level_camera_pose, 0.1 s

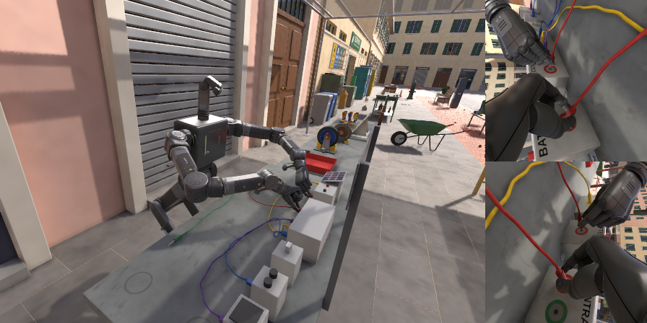R 291 596 921, 57 75 -35, 53 0 85, 2, tips 15 35 125, 16 59 126, 6 45 63, -10 43 55, -22 42 51. L 375 596 1057, 56 75 -34, 52 0 85, 2, tips 15 -36 124, 16 -59 126, 6 -45 62, -10 -43 56, -22 -42 51. Base. Camera 653, 2 38 93, 100 -5 0
R573649480557575465553500585002t500500500i500500500m500500500r500500500l500500500 L594649514556575466552500585002t500500500i500500500m500500500r500500500l500500500 B500500500

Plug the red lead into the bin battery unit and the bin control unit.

R574649479557574464553500585000t501510497i502490497m500500501 L595649514556576466552500585000t501490497i501509497l501501501
